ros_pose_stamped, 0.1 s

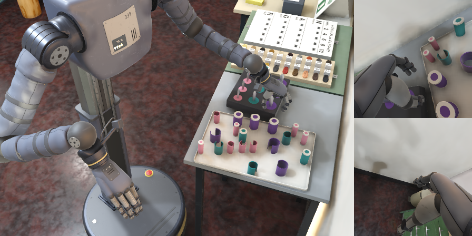R 405 -304 283, 0 0 -100, 100 0 0, 96, tips 15 -12 123, 21 106 124, 4 106 125, -13 107 122, -28 104 102. L 448 442 105, 0 -1 -100, -82 -57 0, 57, tips 15 -11 125, 24 -83 125, 6 -83 125, -10 -40 66, -21 -40 59. Base. Camera 946 -647 1234, -48 50 -72, 74 67 -3
right_pose: {position: {x: 0.4050, y: -0.3042, z: 0.2832}, orientation: {x: 0.707, y: 0.707, z: 0.000, w: 0.000}}
right_gripper: {position: 0.0960}
right_thumb: {thumb_x: 0.0149, thumb_y: -0.0120, thumb_z: 0.1231}
right_index: {index_x: 0.0211, index_y: 0.1056, index_z: 0.1242}
right_middle: {middle_x: 0.0039, middle_y: 0.1063, middle_z: 0.1253}
right_ring: {ring_x: -0.0125, ring_y: 0.1067, ring_z: 0.1216}
right_little: {little_x: -0.0282, little_y: 0.1043, little_z: 0.1022}
left_pose: {position: {x: 0.4481, y: 0.4423, z: 0.1051}, orientation: {x: 0.887, y: -0.462, z: 0.003, w: 0.003}}
left_gripper: {position: 0.0569}
left_thumb: {thumb_x: 0.0150, thumb_y: -0.0107, thumb_z: 0.1246}
left_index: {index_x: 0.0242, index_y: -0.0826, index_z: 0.1252}
left_middle: {middle_x: 0.0064, middle_y: -0.0826, middle_z: 0.1254}
left_ring: {ring_x: -0.0097, ring_y: -0.0400, ring_z: 0.0658}
left_little: {little_x: -0.0211, little_y: -0.0395, little_z: 0.0590}
base: {forward: 0.0000, left: 0.0000, turn_left: 0.000}

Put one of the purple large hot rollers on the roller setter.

right_pose: {position: {x: 0.4048, y: -0.3045, z: 0.2827}, orientation: {x: 0.707, y: 0.707, z: 0.000, w: 0.000}}
left_pose: {position: {x: 0.4705, y: 0.4154, z: 0.0983}, orientation: {x: 0.889, y: -0.458, z: 0.002, w: -0.002}}
left_gripper: {position: 0.0570}
left_thumb: {thumb_x: 0.0150, thumb_y: -0.0108, thumb_z: 0.1246}
left_index: {index_x: 0.0242, index_y: -0.0827, index_z: 0.1252}
left_middle: {middle_x: 0.0063, middle_y: -0.0827, middle_z: 0.1254}
left_ring: {ring_x: -0.0098, ring_y: -0.0401, ring_z: 0.0657}
left_little: {little_x: -0.0209, little_y: -0.0396, little_z: 0.0591}
base: {forward: 0.0001, left: 0.0000, turn_left: 0.000}
